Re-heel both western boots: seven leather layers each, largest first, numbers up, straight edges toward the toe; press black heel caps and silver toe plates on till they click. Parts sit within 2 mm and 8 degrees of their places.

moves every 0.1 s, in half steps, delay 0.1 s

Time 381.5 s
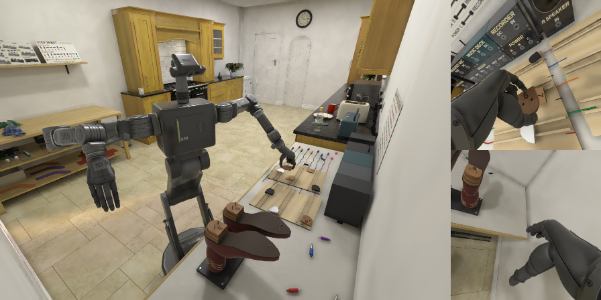C526 R404612394500600500554500416096t515488623i521606624m504606625r487607622l472604602e325582453 L598669536501600499408501538035t515488624i515420625m506456565r490459558l479460553e542583606

L473456372500504500500r499499499l500499499
L471458376
L467458378500502500500
L464456375500502500500
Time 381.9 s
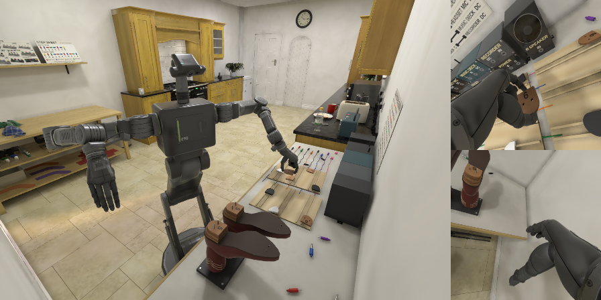C526 R404612394500600500554500416096t515488623i521606624m504606625r487607622l472604602e325582453 L593660510501600499408501540035t515488624i515420625m506455563r490458556l478458551e557583593

L459456375501504501500
L456456378501504501500
L452456382e551476380
L447456384500502500500e542468374
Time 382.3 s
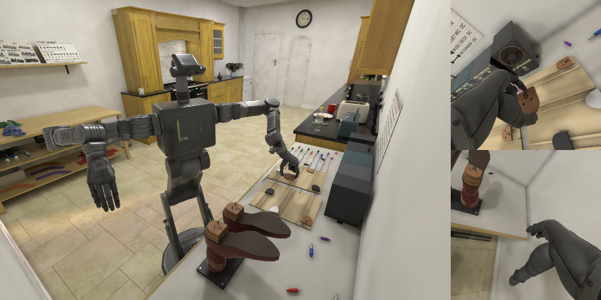C526 R404612394500600500554500416096t515488623i521606624m504606625r487607622l472604602e324582453 L584651485501600500409501542035t515488624i515420625m506455563r490458556l478458551e572580570

L442454384500504500500e530464366
L438456388500504500500e518468371
L434456393e505470370
L429456397500504500500e492470371
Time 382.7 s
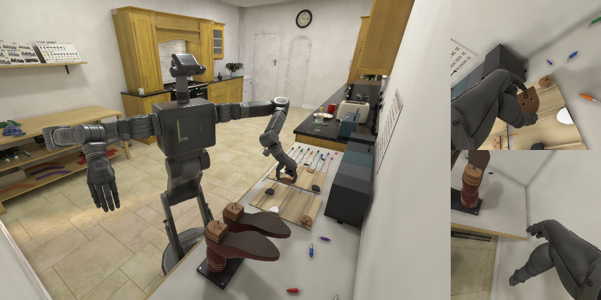C526 R404612394500600500554500416096t515488623i521606624m504606625r487607622l472604602e324582453 L572642460501600499410501544035t515488624i515420625m506455563r490458556l478458551e579574543

L425454399e483468376
L422456402e471472376
L417456405500502500500e463474382
L414456407499504501500e452478385
